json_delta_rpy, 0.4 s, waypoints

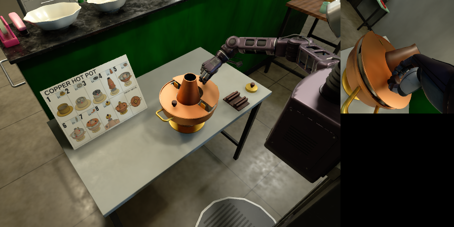R 549 -154 968, 23 25 -94, -8 97 24, 17, tips 13 24 104, 20 53 105, 5 54 105, -9 36 47, -18 35 42. Base. Camera -7 513 1694, 51 -42 -75, -63 -78 0

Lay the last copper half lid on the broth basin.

{"arm": {"position": {"x": -1.4, "y": 7.1, "z": -9.3}, "rotation": {"roll": -0.2, "pitch": -1.0, "yaw": -0.5}, "grip": 0.03, "thumb": {"thumb_x": 2.2, "thumb_y": 16.0, "thumb_z": -5.0}, "index": {"index_x": -1.7, "index_y": -8.5, "index_z": -2.8}, "middle": {"middle_x": -0.1, "middle_y": -7.4, "middle_z": -3.1}, "ring": {"ring_x": -0.2, "ring_y": 0.2, "ring_z": 0.0}, "little": {"little_x": 0.3, "little_y": 0.0, "little_z": -0.1}}}
